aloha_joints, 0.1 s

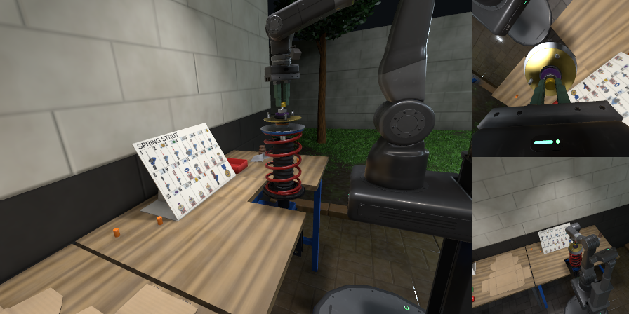R joints -5 8 99 0 73 45, 403 -32 356, 0 0 -100, 63 77 0, 21. Torso joints 518. Base. Camera 165 751 418, 47 -83 -30, -88 -47 -8
[-0.096, 0.134, 1.728, 0.003, 1.281, 0.780, 0.19, 0.518, 0.000, 0.000, 0.000]

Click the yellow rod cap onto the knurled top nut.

[-0.095, 0.141, 1.735, 0.003, 1.267, 0.780, 0.00, 0.518, 0.000, 0.000, 0.000]
